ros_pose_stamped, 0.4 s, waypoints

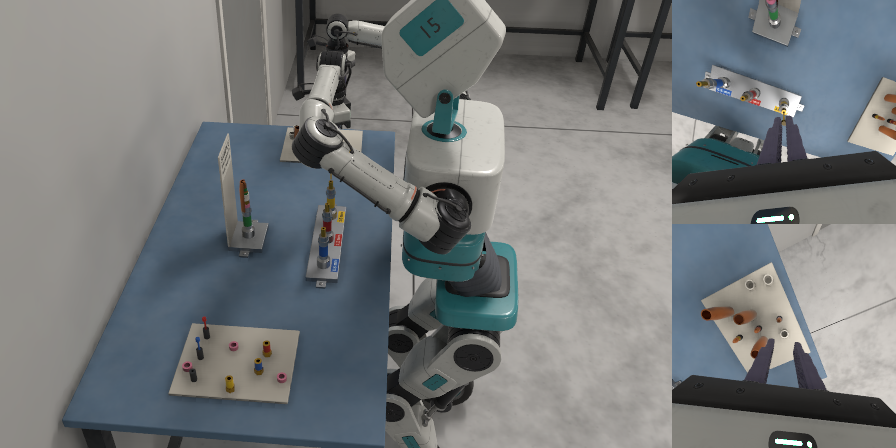R 411 -525 961, 0 0 -100, -45 -89 0, 36. L 347 -95 1046, 0 0 -100, 54 -84 0, 9. Base. Camera 78 1370 2008, 13 -77 -62, -98 -18 1
right_pose: {position: {x: 0.4105, y: -0.5246, z: 0.9606}, orientation: {x: -0.973, y: 0.233, z: 0.000, w: 0.000}}
right_gripper: {position: 0.0357}
left_pose: {position: {x: 0.3465, y: -0.0953, z: 1.0458}, orientation: {x: -0.959, y: -0.284, z: -0.001, w: 0.002}}
left_gripper: {position: 0.0086}
base: {forward: 0.0000, left: 0.0000, turn_left: 0.000}

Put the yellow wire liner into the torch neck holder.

left_pose: {position: {x: 0.3466, y: -0.0953, z: 1.0373}, orientation: {x: -0.959, y: -0.284, z: 0.000, w: 0.002}}
left_gripper: {position: 0.0062}
base: {forward: 0.0002, left: 0.0000, turn_left: 0.000}
